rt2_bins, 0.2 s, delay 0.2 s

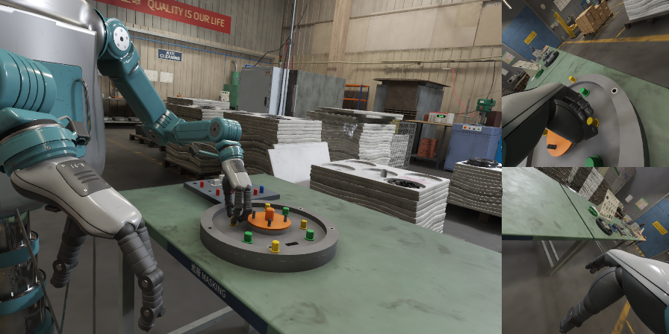R 473 -206 137, 0 0 -100, 100 0 0, 96, tips 15 -12 123, 21 106 124, 4 106 125. L 426 265 54, 0 0 -100, -80 60 0, 21, tips 15 -28 125, 25 -64 126, 6 -64 125. Base. Camera 693 -434 342, -31 93 -21, 94 34 9

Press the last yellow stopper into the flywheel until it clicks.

0 128 128 128 128 128 128 0 128 128 128 128 128 128 128 128 128 136 123 128 128 128 128 193 128 128 128 128 128 128 128 128 128 128 128 128
